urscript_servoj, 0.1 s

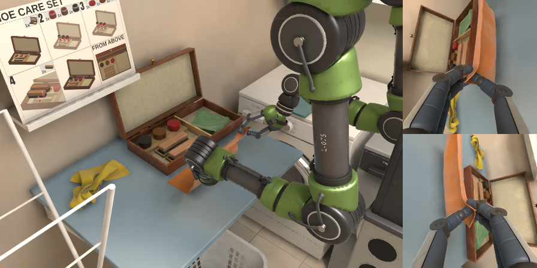R joints 4 -21 114 25 -86 -29, 437 -120 1030, 68 53 -50, 59 1 81, 0, tips 0 -2 144, 12 2 147, -12 5 147. L joints 2 -21 114 25 -85 -27, 437 112 1030, 69 -53 -49, -58 0 -81, 0, tips 0 6 145, 12 -3 147, -12 -1 147. Torso joints 839. Base. Camera -179 808 1815, 53 -61 -59, -75 -66 -1
servoj([0.0738, -0.3639, 1.9913, 0.4290, -1.5046, -0.5010]) # right
rq_move(255) # right
set_thumb([0.000, -0.002, 0.144]) # right
set_index([0.012, 0.002, 0.147]) # right
set_middle([-0.012, 0.005, 0.147]) # right
servoj([0.0429, -0.3692, 1.9939, 0.4286, -1.4856, -0.4718]) # left
rq_move(255) # left
set_thumb([0.000, 0.006, 0.145]) # left
set_index([0.012, -0.003, 0.147]) # left
set_middle([-0.012, -0.001, 0.147]) # left
set_torso([0.839])
set_base([0.000, 0.000, 0.0000])

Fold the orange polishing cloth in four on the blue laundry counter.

servoj([0.0781, -0.4189, 1.9865, 0.4240, -1.4767, -0.5180]) # right
set_thumb([0.000, 0.026, 0.124]) # right
set_index([0.012, -0.024, 0.131]) # right
set_middle([-0.012, -0.018, 0.133]) # right
servoj([0.0424, -0.4253, 1.9891, 0.4246, -1.4558, -0.4756]) # left
rq_move(254) # left
set_thumb([0.000, -0.024, 0.125]) # left
set_index([0.012, 0.023, 0.132]) # left
set_middle([-0.012, 0.024, 0.132]) # left
set_base([0.000, 0.000, 0.0002])
